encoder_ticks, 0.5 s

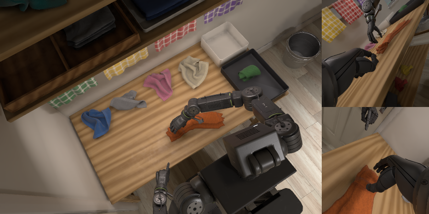R joints 49 22 -85 79 84 -41 -50, 430 40 875, 2 6 -100, -7 100 6, 46, tips 13 11 104, 17 71 106, 3 69 105, -11 69 102, -23 71 92. L joints -49 44 -6 116 -75 8 96, 260 233 870, 29 -20 -93, -76 54 -36, 0, tips 28 -65 79, 24 -89 104, 5 -34 54, -8 -32 49, -19 -32 46. Torso joints 880. Base. Camera 57 228 2288, 36 -11 -93, -51 -85 -10
2601,2296,1080,2952,3001,1582,1475,46,13,11,104,17,71,106,3,69,105,-11,69,102,-23,71,92,1490,2547,1981,3367,1192,2142,3139,0,28,-65,79,24,-89,104,5,-34,54,-8,-32,49,-19,-32,46,880,0,0,2048

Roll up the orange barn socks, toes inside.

2551,2513,1110,3170,2929,1661,1608,48,13,10,104,17,70,106,3,70,105,-11,71,102,-23,72,92,1490,2548,1980,3367,1191,2141,3140,0,28,-65,79,24,-92,102,5,-34,54,-8,-32,49,-19,-32,45,880,0,0,2048
